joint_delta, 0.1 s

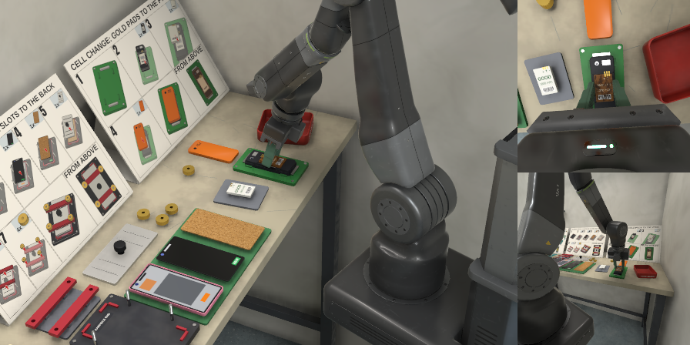R joints 3 27 111 13 26 -30, 462 -63 34, 28 8 -96, 29 -96 0, 33. Torso joints 432. Camera -565 1075 1144, 55 -58 -60, -74 -67 -3

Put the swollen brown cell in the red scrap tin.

R508481487494534496494
